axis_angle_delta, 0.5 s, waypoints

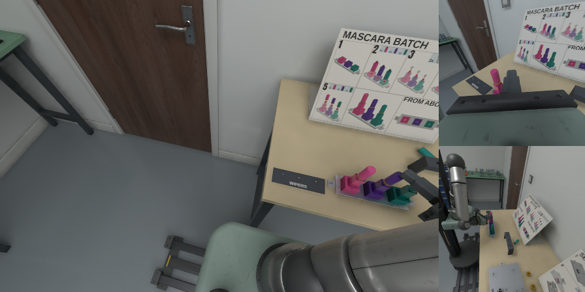R 321 -215 996, 76 63 -18, 64 -77 0, 0. Base. Camera -1 169 1458, 51 14 -85, 27 -96 0

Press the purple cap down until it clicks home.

position: 0.0 0.0 -1.2; rotation: 0.70 -0.60 0.39 0.1; gripper: 0.0
base: 0.0 0.0 0.0
